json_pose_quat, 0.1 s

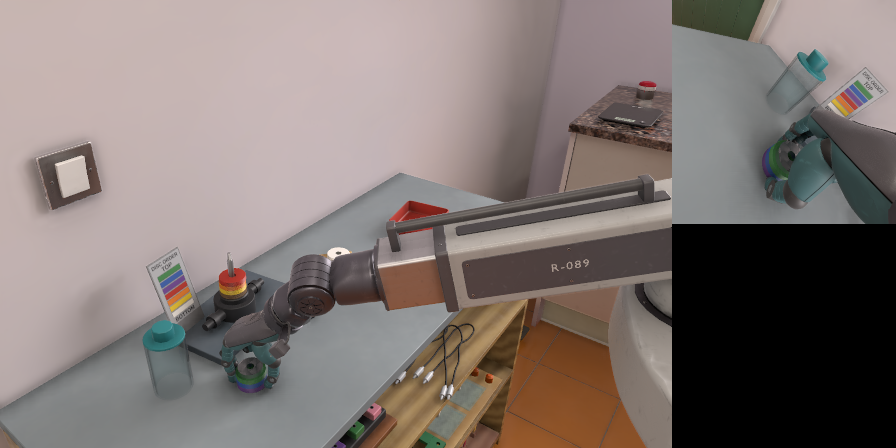R 672 113 874, 0 -1 -100, 100 -5 0, 45, tips 15 16 122, 24 77 123, 6 76 123, -8 28 65, -17 31 57. Base. Camera 328 713 1535, 27 -83 -48, -95 -31 -1
{"arm": {"position": [0.672, 0.113, 0.874], "rotation": [0.002, 0.724, 0.690, -0.003], "gripper": 0.045, "thumb": [0.015, 0.016, 0.122], "index": [0.024, 0.077, 0.123], "middle": [0.006, 0.076, 0.123], "ring": [-0.008, 0.028, 0.065], "little": [-0.017, 0.031, 0.057]}, "base": [0.000, 0.000, 0.000]}

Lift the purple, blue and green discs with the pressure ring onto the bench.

{"arm": {"position": [0.672, 0.113, 0.872], "gripper": 0.050, "thumb": [0.015, 0.012, 0.122], "index": [0.024, 0.080, 0.123], "middle": [0.006, 0.080, 0.123], "ring": [-0.008, 0.028, 0.064]}}
